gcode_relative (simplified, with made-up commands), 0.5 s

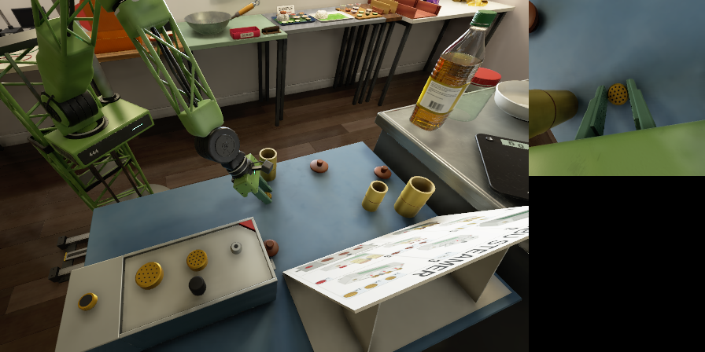R 904 78 927, 48 26 -84, 48 -88 0, 32. Base. Camera 1141 -322 1508, -37 58 -72, 85 53 -1

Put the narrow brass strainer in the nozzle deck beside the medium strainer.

G91 G1 X0.0 Y0.0 Z19.4 A0.0 B0.0 C-0.3 S0.2
